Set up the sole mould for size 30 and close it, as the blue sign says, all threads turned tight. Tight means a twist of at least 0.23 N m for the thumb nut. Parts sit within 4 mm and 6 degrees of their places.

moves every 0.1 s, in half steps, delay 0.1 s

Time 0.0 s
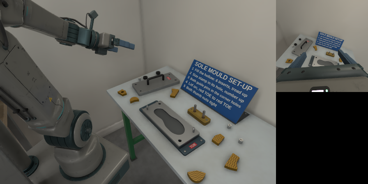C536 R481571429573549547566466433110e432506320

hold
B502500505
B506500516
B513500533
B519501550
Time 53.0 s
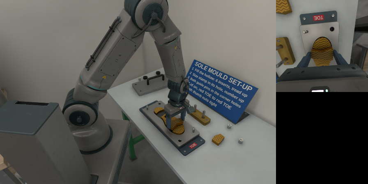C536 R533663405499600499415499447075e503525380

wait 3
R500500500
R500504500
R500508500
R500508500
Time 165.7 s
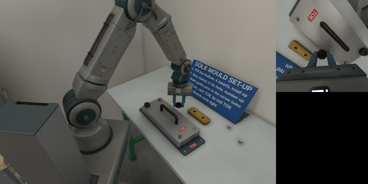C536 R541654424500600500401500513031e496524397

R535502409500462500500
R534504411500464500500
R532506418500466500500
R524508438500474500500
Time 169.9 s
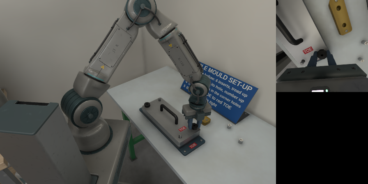C536 R552660395500600501598500518031e498533411

R501500497500604500500
R501500497500604500500
R501500497498602501500
R501500497498602501500
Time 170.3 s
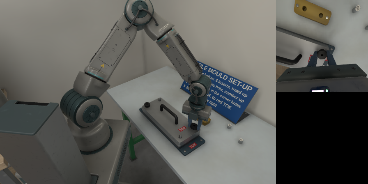C536 R552660395500600501579501439030e497537419

R501500497500602500500
R499500498500602500500
R499500498498604501500
R499500498498596501500
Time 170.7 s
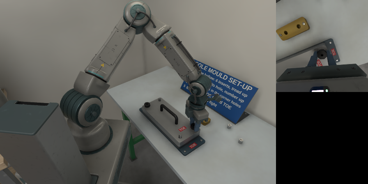C536 R552660395500600500517500401030e495543427

R499498498500560500500
R499498498500522500500
R499498498500504500500
hold
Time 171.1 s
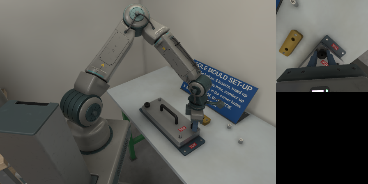C536 R552660395500600500480500402030e494546431

R499500498500500500512
hold
hold
hold
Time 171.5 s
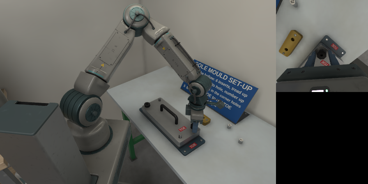C536 R552660395500600500480500402042e494546431

R501500502500492500500
R500498500500456500500e502494495
R500498500500416500500
R500500500498396501500
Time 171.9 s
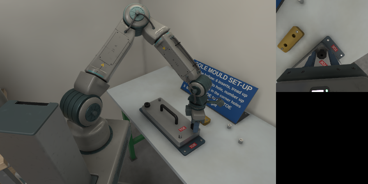C536 R552660395500600500501500400042e494546431

R500502500500394500500
R500500500500392500500
R500498500500392500500
R500500500500392500500
